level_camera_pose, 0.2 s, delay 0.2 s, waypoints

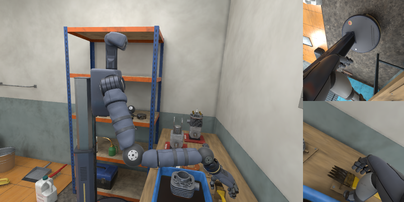R 363 526 621, 3 98 20, 98 1 -20, 61, tips 15 9 124, 21 85 125, 3 84 126, -13 85 121, -27 89 109. L -134 483 1114, 42 40 -81, 60 -80 -9, 96, tips 15 12 123, 21 -106 124, 4 -106 125, -13 -107 122, -28 -104 102. Base. Camera 602, 1 18 98, 100 -5 0
R591632405503598520598501480061t500500500i500500500m500500500r500500500l500500500 L467621528542540419560420491096t500500500i500500500m500500500r500500500l500500500 B500500500

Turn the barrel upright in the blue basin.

R590625405503598519598501480061i501500500m500501500l499500500 L467621529542540419559420491096 B500500499
